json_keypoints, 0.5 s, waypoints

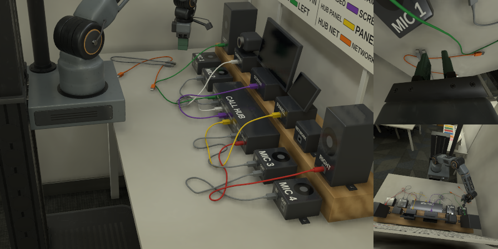R 483 378 124, -1 -1 -100, -32 -95 1, 27. Base. Camera -4 -1450 889, 23 82 -51, 97 -25 4
{"arm": {"points": [484.4, 379.4, 243.5, 490.7, 400.5, 123.3, 475.8, 356.1, 123.8]}, "base": [0.0, 0.0, 0.000]}

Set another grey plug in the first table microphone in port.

{"arm": {"points": [451.2, 476.1, 198.2, 459.7, 497.1, 78.0, 440.8, 454.3, 78.3]}}
